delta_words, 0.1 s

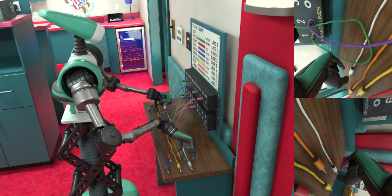R 142 799 1022, 9 70 -71, 99 0 12, 12, tips 15 28 124, 15 66 126, 6 44 74, -10 40 66, -21 39 59. L 64 799 1630, -9 69 72, -99 -1 -12, 12, tips 15 -28 124, 15 -66 125, 6 -44 74, -10 -40 66, -22 -39 59. Base. Camera 1638, -3 41 91, 100 8 0

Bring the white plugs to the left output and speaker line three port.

R right 1 away 1 tipaway 0 open 1t500500500i500500500m500500500r500500500l500500500 L down 1 away 1 tipaway 0 open 1i500500500m500501501l500499500 B500500500
